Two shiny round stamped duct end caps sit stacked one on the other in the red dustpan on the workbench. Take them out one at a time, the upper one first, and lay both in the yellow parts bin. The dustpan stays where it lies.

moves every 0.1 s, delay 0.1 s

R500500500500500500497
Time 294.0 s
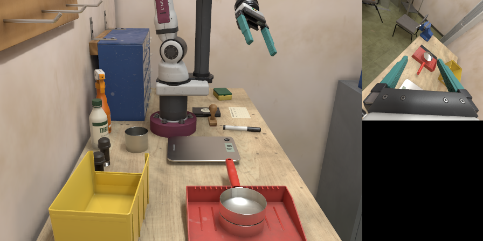C522 R553543487516554418419460457080

R498504494501502499500
R494510486502504498490
R489518474504507496500
R484525464505510495483
R481530458506512494500
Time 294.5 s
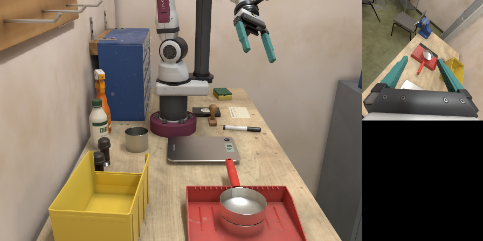C522 R551548479513557419415465462075

R479532456506513493488
R479532456506513493500
R478532456506513493493
R478532457506513493500
R478532457506513493493
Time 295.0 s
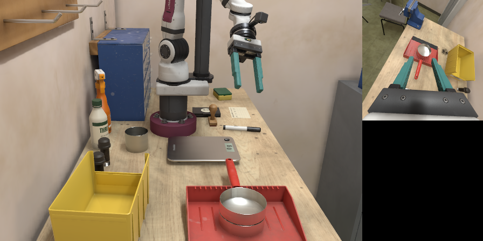C522 R541564456502566425405479479049

R478532457506514493500
R478532457506514493493
R478533458506513493500
R479535459506513493497
R482538463505513494500
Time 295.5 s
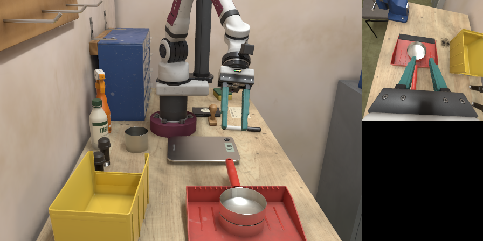C522 R530581434494575434400492500032

R485541468504511495500
R490538475503509496500
R494532483502506496500
R497522490501504498500
R499513494501502499500
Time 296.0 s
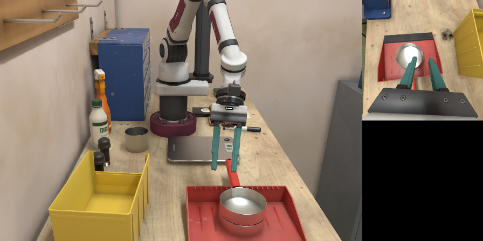C522 R525600421491581441401500516032

R500506497
hold
hold
R500501499
R500507497
